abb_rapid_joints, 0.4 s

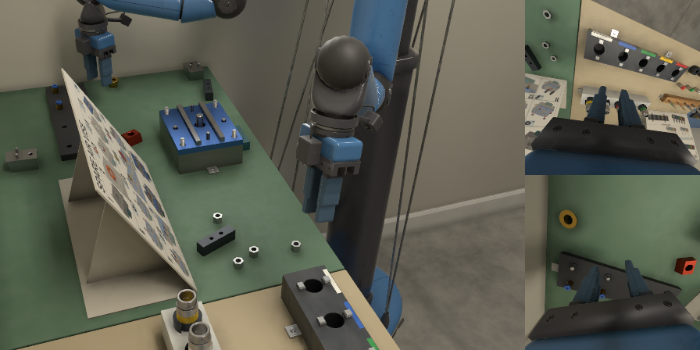R joints 23 9 90 0 -100 -46, 461 -376 945, 0 1 -100, -38 92 1, 45. L joints 43 4 125 0 -114 -43, 366 483 1103, 20 18 -96, -2 98 18, 24. Torso joints 841. Base. Camera 829 1117 1711, -41 -71 -58, -88 47 4
T_ROB_R: MoveAbsJ [23.0,9.3,90.3,0.5,-99.7,-45.6], vmax, fine, tool0;
T_ROB_R: g_MoveTo 44.8;
T_ROB_L: MoveAbsJ [43.2,4.2,125.3,0.2,-114.0,-43.0], vmax, fine, tool0;
T_ROB_L: g_MoveTo 24.2;
Set_torso [840.6];
Set_base [0.0,0.0,0.0];

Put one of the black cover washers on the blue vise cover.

T_ROB_R: MoveAbsJ [29.1,20.5,72.1,0.0,-92.2,-36.3], vmax, fine, tool0;
T_ROB_L: g_MoveTo 24.0;
Set_base [0.1,0.0,0.0];
